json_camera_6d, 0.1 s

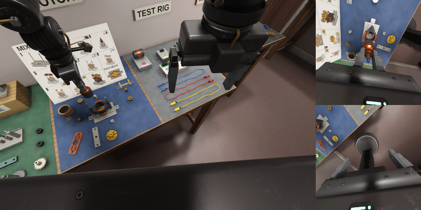R 90 -43 284, 0 53 85, 100 -6 4, 110. L -296 -74 523, 0 53 85, 47 75 -46, 21. Base. Camera 623, 0 -53 -85
{"right": {"position": [0.090, -0.043, 0.284], "rotation": [-0.067, -0.849, 0.524, 0.998, -0.057, 0.036], "gripper": 0.110}, "left": {"position": [-0.296, -0.074, 0.523], "rotation": [0.884, -0.395, 0.250, 0.467, 0.753, -0.464], "gripper": 0.021}, "base": [0.000, 0.000, 0.000]}

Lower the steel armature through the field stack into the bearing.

{"right": {"position": [0.090, -0.044, 0.284], "rotation": [-0.068, -0.849, 0.525, 0.998, -0.057, 0.036], "gripper": 0.110}, "left": {"position": [-0.283, -0.056, 0.552], "rotation": [0.884, -0.397, 0.247, 0.468, 0.752, -0.465], "gripper": 0.013}, "base": [0.000, 0.000, 0.000]}
